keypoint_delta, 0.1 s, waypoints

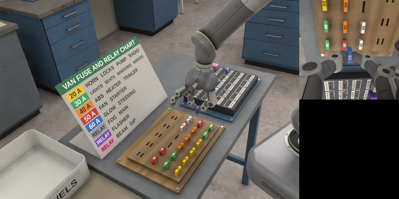R 123 699 906, -9 99 6, -82 -10 57, 1, tips 0 -12 175, 30 96 176, 0 12 177, -30 100 175. Camera 799, -5 58 81, 100 9 0

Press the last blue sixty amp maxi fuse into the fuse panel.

R577500561497499504505500499t500532480i500498501m500450465r500498501
